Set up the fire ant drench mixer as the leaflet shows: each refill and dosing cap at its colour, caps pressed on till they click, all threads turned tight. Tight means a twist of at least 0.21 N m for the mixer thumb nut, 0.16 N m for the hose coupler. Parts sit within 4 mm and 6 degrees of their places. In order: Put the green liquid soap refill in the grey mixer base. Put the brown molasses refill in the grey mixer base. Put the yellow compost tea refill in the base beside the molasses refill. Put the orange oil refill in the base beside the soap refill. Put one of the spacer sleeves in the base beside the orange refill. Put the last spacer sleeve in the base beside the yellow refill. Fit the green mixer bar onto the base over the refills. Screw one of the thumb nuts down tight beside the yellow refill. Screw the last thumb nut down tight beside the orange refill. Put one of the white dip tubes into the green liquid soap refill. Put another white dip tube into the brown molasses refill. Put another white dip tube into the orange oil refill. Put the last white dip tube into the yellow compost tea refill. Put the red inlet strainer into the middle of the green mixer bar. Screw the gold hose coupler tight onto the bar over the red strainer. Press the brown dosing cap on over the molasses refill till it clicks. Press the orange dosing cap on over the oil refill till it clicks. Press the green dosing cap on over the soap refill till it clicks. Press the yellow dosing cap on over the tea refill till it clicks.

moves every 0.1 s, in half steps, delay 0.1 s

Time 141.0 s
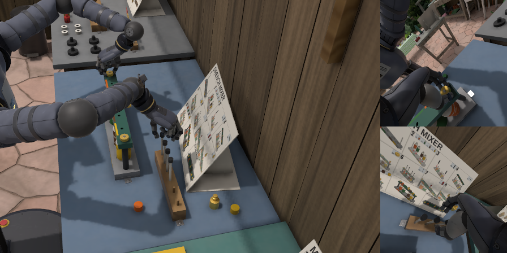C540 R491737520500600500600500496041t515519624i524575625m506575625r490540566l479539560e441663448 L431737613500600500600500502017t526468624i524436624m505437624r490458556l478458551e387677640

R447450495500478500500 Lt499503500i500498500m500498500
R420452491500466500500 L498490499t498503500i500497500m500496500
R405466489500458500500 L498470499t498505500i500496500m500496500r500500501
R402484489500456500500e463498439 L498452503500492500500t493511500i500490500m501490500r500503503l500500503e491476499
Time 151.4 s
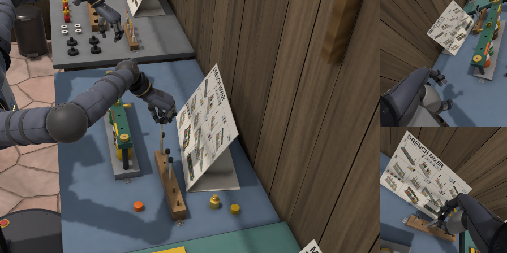C540 R486717521500600500599500515009t514534624i525556626m507558625r490540559l479540554e436661440 L427719653500600500408500539043t515482624i524424625m506424625r490460566l479461559e328684660

R404424542500484500500m499495498r500501498l500500498
R402436554500480500500t503512497i498493498l500501498
R403448568499478502500t503513496m500494497r499501499
R407456580499478502500r499501499e489456554
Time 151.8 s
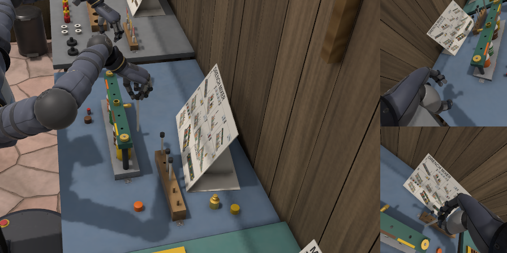C540 R465701530501600500596499529008t515534624i525556626m506558625r490541557l479541551e431651441 L427719653500600500408500539043t515482624i524424625m506424625r490460566l479461559e328684660

R416462592500476500500i498492497r500502499e492458569
R426468603500476500500e497466581
R440478611501476503500e501476593
R452488615501476503500
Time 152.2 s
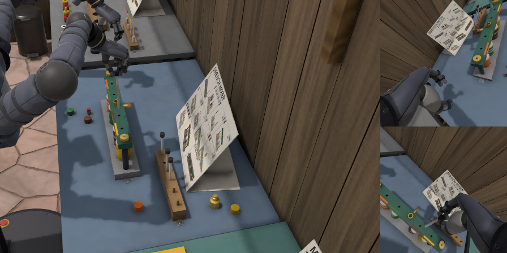C540 R449694548501600500590499543008t515534624i525556626m507558625r490543556l478541551e430642456 L427719653500600500408500539043t515482624i524424625m506424625r490460566l479461559e328684660

R467500613500480500500
R479510604501482498500
R491524580502486501500
R498532552502492501500
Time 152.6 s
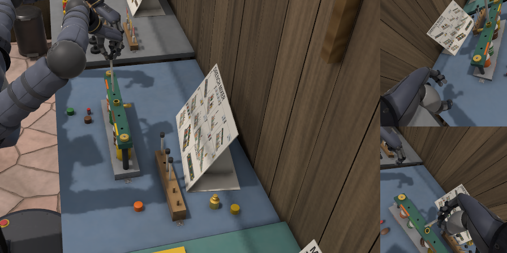C540 R441694573500600499582500557008t515534624i525556626m507558625r490543556l478541551e430642478 L427719653500600500408500539043t515482624i524424625m506424625r490460566l479461559e328684660

R502530524
R501524505
R501518498
R501510498
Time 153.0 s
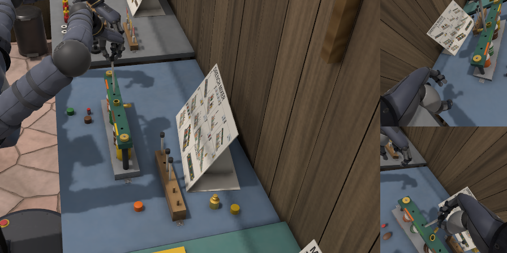C540 R440700581500600499580501560008t515534624i525556626m507558625r490543556l478541551e432645485 L427719653500600500408500539043t515482624i524424625m506424625r490460566l479461559e328684660

R501504498
hold
hold
hold
R499500502
